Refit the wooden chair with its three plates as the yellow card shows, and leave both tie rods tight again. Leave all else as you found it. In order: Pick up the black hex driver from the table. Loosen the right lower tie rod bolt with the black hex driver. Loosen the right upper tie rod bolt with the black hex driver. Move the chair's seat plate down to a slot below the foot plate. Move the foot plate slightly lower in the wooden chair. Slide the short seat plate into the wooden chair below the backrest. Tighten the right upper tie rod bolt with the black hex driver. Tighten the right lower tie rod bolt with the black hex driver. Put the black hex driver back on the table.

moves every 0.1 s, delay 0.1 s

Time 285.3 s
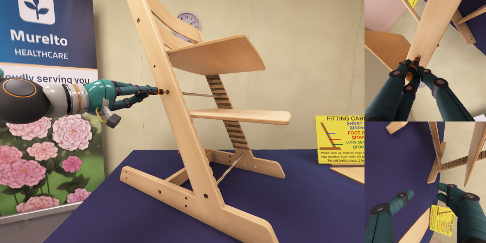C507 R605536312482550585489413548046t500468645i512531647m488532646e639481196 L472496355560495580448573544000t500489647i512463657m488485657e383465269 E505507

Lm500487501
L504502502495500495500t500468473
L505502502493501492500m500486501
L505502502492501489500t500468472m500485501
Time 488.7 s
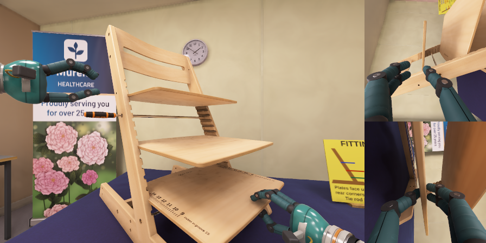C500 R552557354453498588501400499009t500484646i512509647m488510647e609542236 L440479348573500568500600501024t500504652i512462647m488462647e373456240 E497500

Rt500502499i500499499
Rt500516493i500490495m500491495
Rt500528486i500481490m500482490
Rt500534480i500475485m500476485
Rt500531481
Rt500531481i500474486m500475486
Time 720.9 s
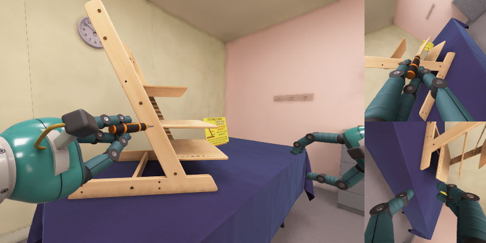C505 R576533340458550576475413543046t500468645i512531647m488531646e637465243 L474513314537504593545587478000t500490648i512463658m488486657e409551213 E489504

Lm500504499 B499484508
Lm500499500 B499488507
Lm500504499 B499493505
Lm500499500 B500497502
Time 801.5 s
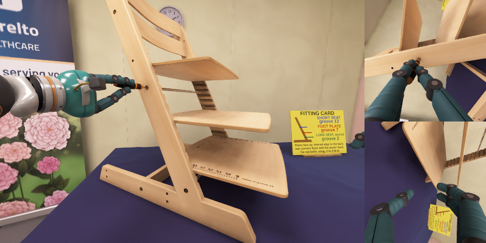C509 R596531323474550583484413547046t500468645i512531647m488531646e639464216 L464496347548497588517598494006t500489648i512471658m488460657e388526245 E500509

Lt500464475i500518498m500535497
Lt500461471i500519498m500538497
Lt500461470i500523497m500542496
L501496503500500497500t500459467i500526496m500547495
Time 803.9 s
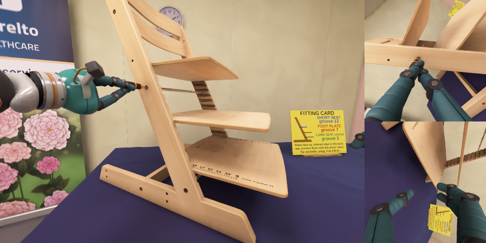C509 R596531323474550583484413547046t500468645i512531647m488531646e639463216 L464495346547498588540589480000t500488648i512490656m488461657e392530245 E500509

hold
L499497504503500502500t500454447i500527490
L498497505505500507500
L498497505506500509500t500455449i500526491
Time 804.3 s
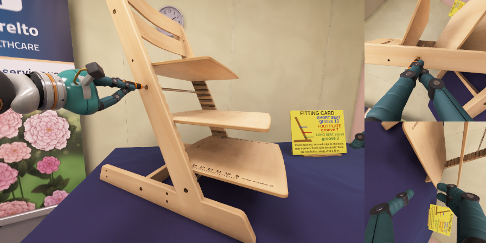C509 R596531323474550583484413547046t500468645i512531647m488531646e639463216 L464495346547498588538591482000t500488648i512490656m488462657e392530245 E500509

L498497504505500508500t500454448i500522492
L499497504504500505500t500455451i500521493
Lt500456452i500520493
Lt500456453i500519494
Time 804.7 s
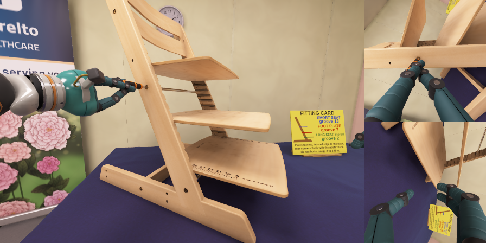C509 R596531323474550583484413547046t500468645i512531647m488531646e639463216 L464496347548497588531594486000t500488647i512491656m488462657e390528245 E500509

hold
L500496504502500503500t500455452i500518494
L499496504504500506500t500457455
L498497505506501510500t500457456i500518495
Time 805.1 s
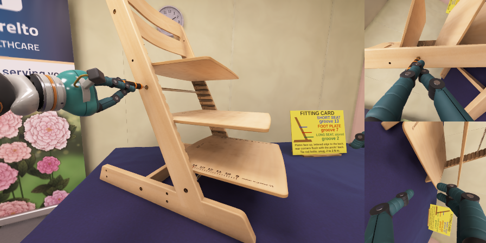C509 R596531323474550583484413547046t500468645i512531647m488531646e639463216 L464496347548497588530594486000t500488647i512491656m488462657e390528245 E500509

L498497505507501512500i500516495
L498497505507500512500t500457455
L500496504505500508500t500457456i500510497
Lt500457457i500508498
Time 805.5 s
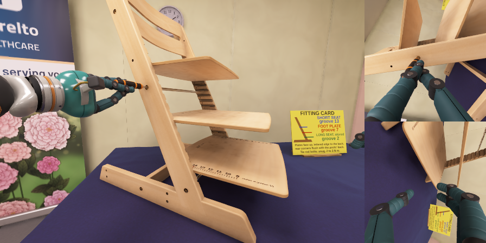C509 R596531323474550583484413547046t500468645i512531647m488531646e639463216 L463496347548497588518598493000t500488648i512489656m488464658e387525245 E500509

Li500499500
Lt500465465i500505499m500528490
L502492499t500467467i500501500m500500501
L501498499t500466466i500505499m500494502
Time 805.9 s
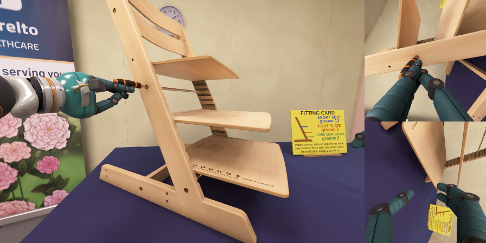C509 R596531323474550583484413547046t500468645i512531647m488531646e639463216 L463497348548498588516598493000t500483645i512486657m488498653e387524245 E500509

L501504500t500468469i500504499m500494501
L501504499t500474477i500503499m500495500
Lt500480483m500495499
L500500499t500482485m500493500
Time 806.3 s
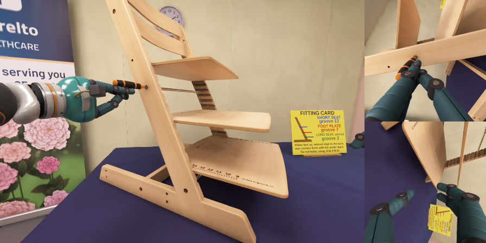C509 R596531323474550583484413547046t500468645i512531647m488531646e639463216 L463499348548497587516599495000t500481643i512484657m488494653e387526244 E500509

Lt500483486i500505499m500490501
Lm500489502
L498499497t500485488i500505498
L496499493t500483487i500505498m500496502
L492499487i500505497
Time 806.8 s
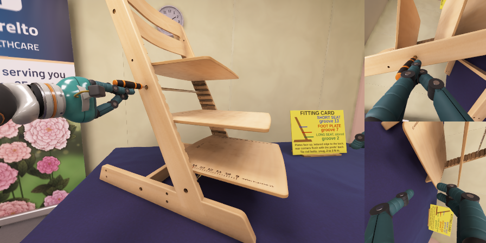C509 R596531323474550583484413547046t500468645i512531647m488531646e639463216 L462499348548497587516599495000t500480643i512484657m488494651e387525244 E500509

L489500482t500483488
L489500479t500486491i500503497
L489499480499500498500t500486490i500498498m500496502
L492498484497500494500t500487491i500500499
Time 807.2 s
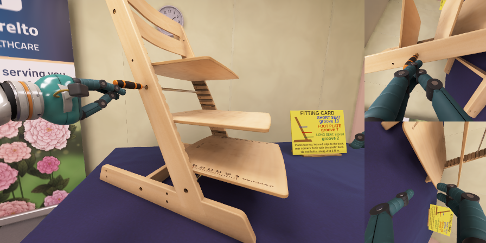C509 R596531323474550583484413547046t500468645i512531647m488531646e639463216 L458499341548497587516599495000t500479643i512486655m488493652e383526237 E500509

L495496488494500488500t500489492m500496501
L500493491490500481500i500501501
L503492494487500475500t500490493m500496500
L504492497485500472500t500490494i500501501m500496500e518518501
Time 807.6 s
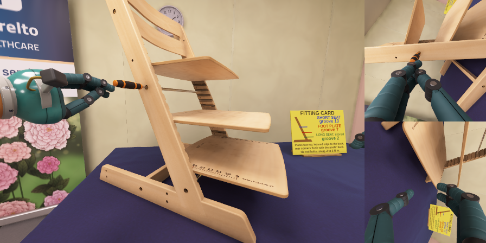C509 R596531323474550583484413547046t500468645i512531647m488531646e639463216 L456497335548497588533593486000t500478643i512485654m488492652e382529232 E500509

L505493498485500472500i500501501m500496500e521518503
L505493498486500474500t500491495i500501501e523519503
L503496498487499477500i500501501e522517503
L502497498491499483500t500493495i500501501m500495501e516512502
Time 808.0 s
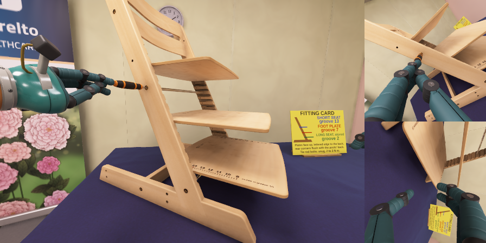C509 R596532323474550583484413547046t500468645i512531647m488531646e639464216 L458494333547497588567567467000t500478643i512483656m488493651e391537233 E500509

L502498499494500490500t500493496i500500501m500495501
L501498500497500495500i500502500
Li500503499
Lt500493495
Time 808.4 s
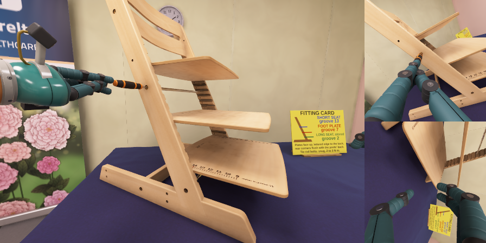C509 R596531323474550583484413547046t500468645i512531647m488531646e639463216 L459493333546498589577550461000t500478643i512481657m488493650e396540234 E500509

Li500502498
Li500503498m500498501
Lt500505502i500493500m500491502
Lt500536512i500474500m500472503
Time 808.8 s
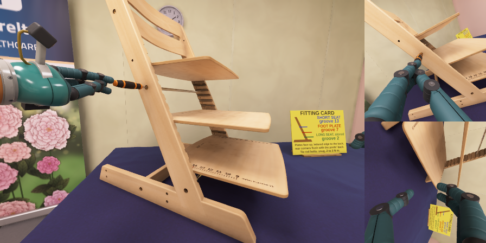C509 R596531323474550583484413547046t500468645i512531647m488531646e639463216 L459493333546498589578550461000t500478643i512484656m488492650e396540234 E500509

Lt500567512i500452496m500443499
Lt500590506i500447494m500439497
Lt500588499i500456490m500441498
Lt500548490m500472493
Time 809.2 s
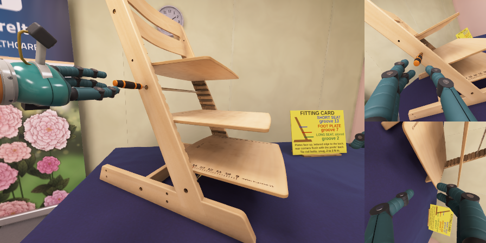C509 R596531323474550583484413547046t500468645i512531647m488531646e639463216 L459493333546498589578550461060t500528656i512447655m488456653e396540234 E500509

Li500489496m500484496
Lt500507497i500497498m500491498
Lt500501500i500495497m500504499
Lt500502500i500498499m500507501
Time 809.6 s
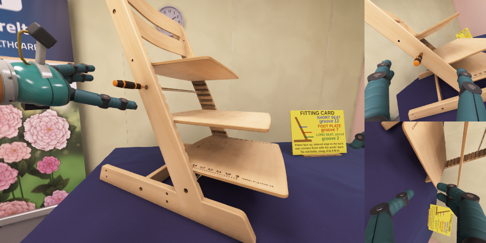C509 R596531323474550583484413547046t500468645i512531647m488531646e639463216 L459493333546498589578550461126t500575646i512424647m488426646e396540234 E500509

Lt500488505i500502500m500507501
Lt500468510m500509501
Lt500465510i500504501m500509501
Lt500471506i500505501m500509500
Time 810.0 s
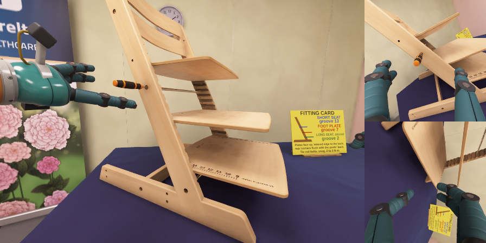C509 R596531323474550583484413547046t500468645i512531647m488531646e639463216 L459493333546498589578550461119t500566650i512425647m488434647e396540234 E500509

Lt500486502i500506501m500508499
Lt500496500i500506501m500508499
Lt500497499i500506500m500506499
Lt500496499i500507500
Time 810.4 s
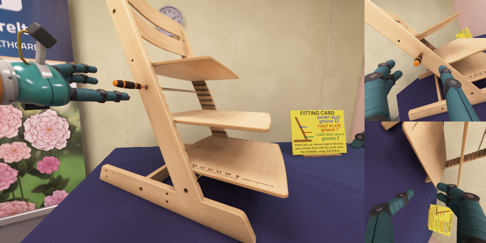C509 R596531323474550583484413547046t500468645i512531647m488531646e639463216 L459493333546498589578550461083t500539656i512432648m488445647e396540234 E500509

Lt500492499i500507500
Lt500488498i500508500
Lt500487497i500508499
Lt500487496
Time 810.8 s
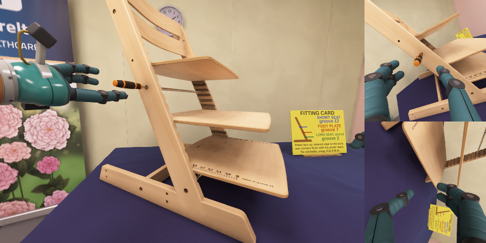C509 R596531323474550583484413547046t500468645i512531647m488531646e639463216 L459493333546498589578550461070t500531655i512440648m488449647e396540234 E500509

Lt500488495i500508499
Lt500487494i500507499
Lt500487493
Lt500490494
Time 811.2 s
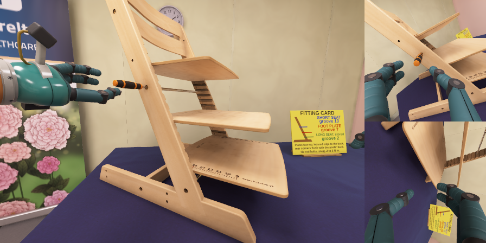C509 R596531323474550583484413547046t500468645i512531647m488531646e639463216 L459493333546498589578550461049t500515650i512449647m488449647e396540234 E500509

hold
Lt500498498
hold
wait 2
L503500502
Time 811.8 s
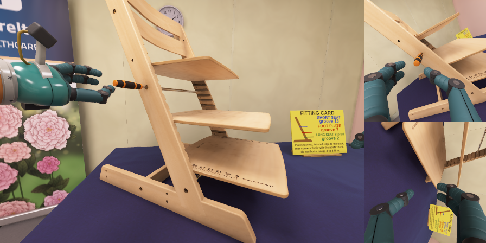C509 R596531323474550583484413547046t500468645i512531647m488531646e639463216 L459493333546498589578550461038t500505644i512452647m488449647e396540234 E500509

L506499505
L509499509499499501500
L511498513
L512499517
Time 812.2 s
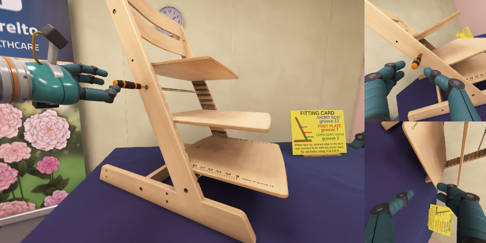C509 R596531323474550583484413547046t500468645i512531647m488531646e639463216 L462492336545499589577550462038t500505644i512452647m488449647e399541237 E500509

L512499518
L509499517
L506499514499500500500
L503499509
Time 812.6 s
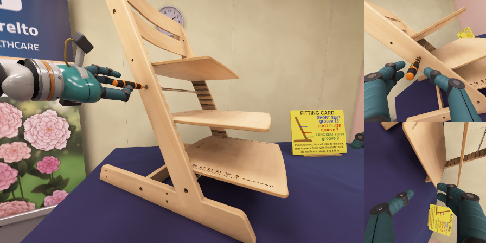C509 R596531323474550583484413547046t500468645i512531647m488531646e639463216 L466492344545499589577550461038t500506644i512452647m488449647e404540244 E500509

L502500505
L501500502
hold
hold
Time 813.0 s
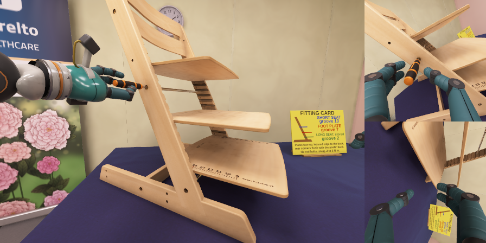C509 R596531323474550583484413547046t500468645i512531647m488531646e639463216 L467492346545499589577550461038t500506644i512452647m488449647e405539246 E500509

hold
L499501501
hold
L499501501
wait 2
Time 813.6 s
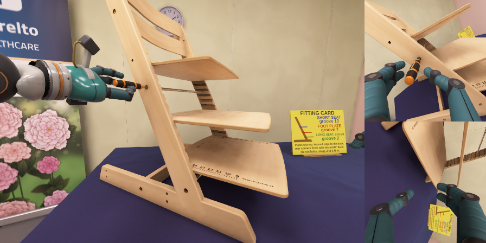C509 R596531323474550583484413547046t500468645i512531647m488531646e639463216 L467492346545499589577550461038t500506644i512452647m488449647e405539246 E500509

hold
Lt500497500i500502501m500503501
Lt500487500i500509505m500512506
Lt500469495i500523508m500526509
Lt500460488i500531508m500536508
Li500530504m500532504
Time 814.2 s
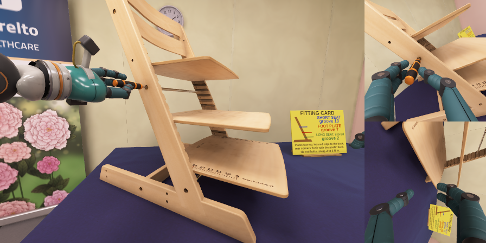C509 R596531323474550583484413547046t500468645i512531647m488531646e639463216 L467492346545500589577550461012t500491645i512462653m488461654e405539246 E500509

Lt500474486i500526501
Lt500473483i500528498m500530499
Lt500471481m500531498
Lt500468479i500529497m500533497
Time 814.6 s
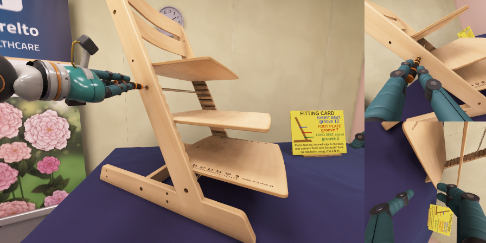C509 R596531323474550583484413547046t500468645i512531647m488531646e639463216 L467492345545499589577550461009t500490649i512467658m488461658e405539246 E500509

L501499504499499499500t500464475i500530496m500538496
L501498504498499496500t500462473i500531496m500541495
L501497504498499496500t500459469i500536494m500544494
Lt500457467i500538493m500547492
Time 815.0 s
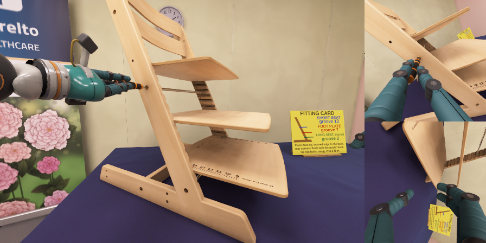C509 R596531323474550583484413547046t500468645i512531647m488531646e639463216 L467492345545500589579547460008t500490649i512468658m488462658e405539246 E500509

Lt500456465i500540492m500550491
L501498504500499499500i500542491m500552489
Lt500455463i500544490m500555488
Li500546488m500558486
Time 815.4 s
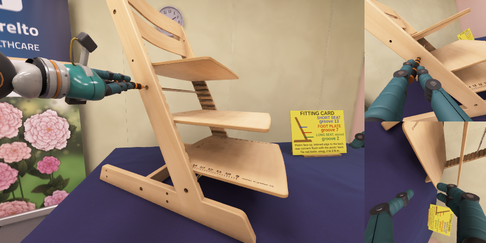C509 R596531323474550583484413547046t500468645i512531647m488531646e639463216 L467491345545500589580545460007t500490649i512470658m488463658e406539246 E500509

L501498504500499498500t500454462i500548487m500560484
L502497504498499496500t500453461i500550486m500563482
L502497503498500496500t500453459i500551484m500564481
L502498503499500497500t500452459i500553483m500565481
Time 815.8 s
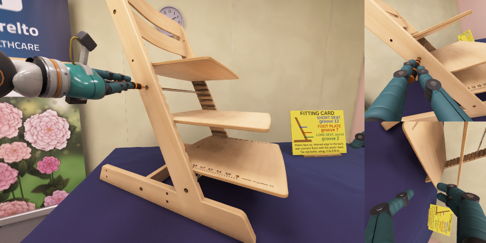C509 R596531323474550583484413547046t500468645i512531647m488531646e639463216 L467491345545500589581542459006t500490649i512472658m488463658e407540246 E500509

Lt500452458i500555481m500565480
Li500556480m500566480
Lt500451457i500557479m500566479
L501498504499499498500t500451456
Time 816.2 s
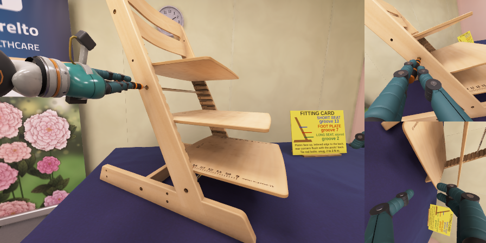C509 R596531323474550583484413547046t500468645i512531647m488531646e639463216 L467491345545500589581541459005t500491649i512473658m488464658e407540246 E500509

L501497503498499496500t500450455i500557478
L502498503498500496500t500450456
L502498503499500497500t500450454
Lt500450455
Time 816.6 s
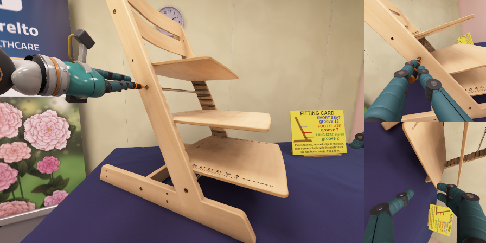C509 R596531323474550583484413547046t500468645i512531647m488531646e639463216 L466491345545500589583537458004t500491649i512475658m488464658e408540246 E500509

hold
Li500555478
L501498503499499498500t500450454
L501498503498499496500t500450455
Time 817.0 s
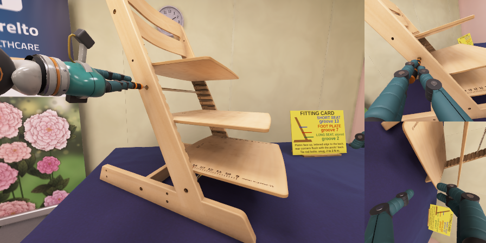C509 R596531323474550583484413547046t500468645i512531647m488531646e639463216 L466491345545500589583536458004t500491649i512477657m488464658e409540246 E500509

L501498503498500495500
hold
Lt500449454
Lt500450455
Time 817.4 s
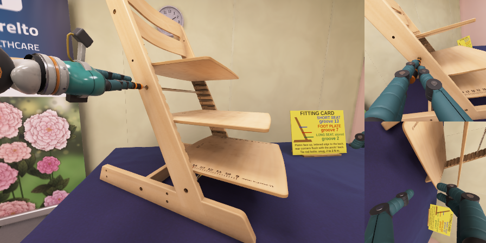C509 R596531323474550583484413547046t500468645i512531647m488531646e639463216 L466490345545500589585532457003t500492650i512478657m488464658e410541247 E500509

Lt500449454
L501501504501499502500t500450455
L500504504504499507500t500449454
L499505504505500508500t500450455
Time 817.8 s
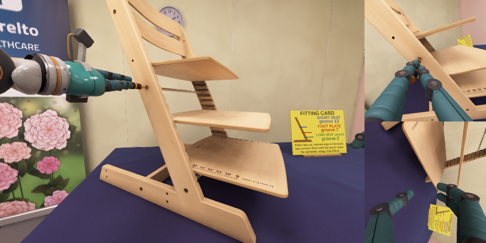C509 R596531323474550583484413547046t500468645i512531647m488531646e639463216 L466490345545500589584535458003t500492650i512479657m488464658e409541247 E500509

Lt500449454
Lt500450455
L500503504t500449454
Lt500450455
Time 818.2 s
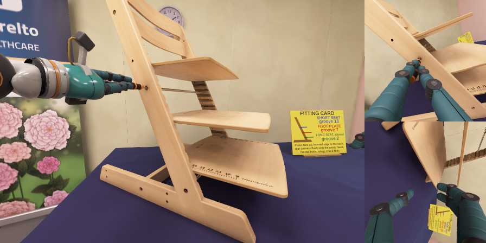C509 R596531323474550583484413547046t500468645i512531647m488531646e639464217 L466491345545499589582541459003t500492649i512479657m488464658e407540246 E500509

L500502504498499498500t500449454
L500500504495499493500t500450455
L500499504494499492500t500449454
Lt500450455i500552478
